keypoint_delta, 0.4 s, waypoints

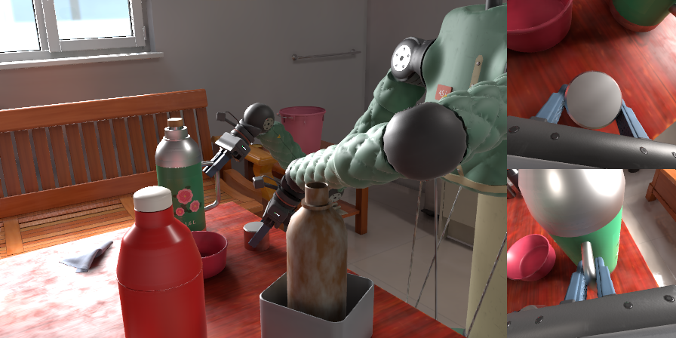R -139 406 1317, -70 62 -36, -45 0 89, 13. L -12 544 1179, -58 81 10, 18 0 98, 66. Base. Camera 573, -1 29 96, 100 4 0

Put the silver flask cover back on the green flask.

R500500500494500512506500487 L500491499498501491502501511 B500500500
